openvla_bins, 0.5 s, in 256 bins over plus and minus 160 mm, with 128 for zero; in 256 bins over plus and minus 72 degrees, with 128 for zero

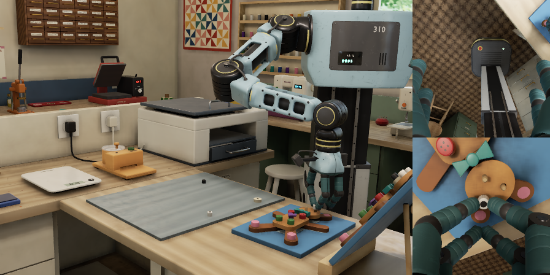R 289 161 1202, -3 98 21, -29 -20 94, 7, tips 18 -9 131, 19 14 131, -19 6 130, -19 -5 131. L 567 -177 1160, -2 98 21, -100 -3 3, 112, tips 19 66 131, 19 -66 131, -19 -66 131, -19 66 131. Base. Camera 455, 2 -98 -21

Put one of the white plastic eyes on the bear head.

128 132 129 128 128 128 0 128 128 128 128 128 128 128 128 128 128 128 128 128 128 128 128 128 128 255 128 128 128 128 128 128 128 128 128 128 128 128 128 128 128
